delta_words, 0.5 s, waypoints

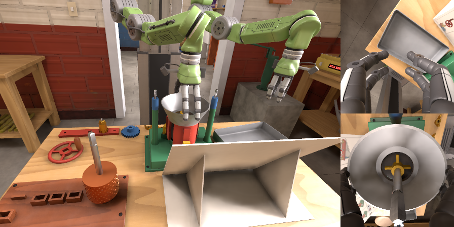R 67 279 539, 0 100 0, -13 0 99, 126, tips 19 -89 137, 18 89 137, -18 89 137, -18 -89 137. L 443 269 642, 0 100 0, -67 0 -74, 34, tips 18 26 147, 18 -24 147, -18 -25 147, -18 25 147. Base. Camera 490, 3 50 86, 100 -5 0

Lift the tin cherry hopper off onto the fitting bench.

R up 43 tipaway 0t500512505i500478510m500477509r500523509 L right 0 open 1i500499500m500500500r500500500 B499500500
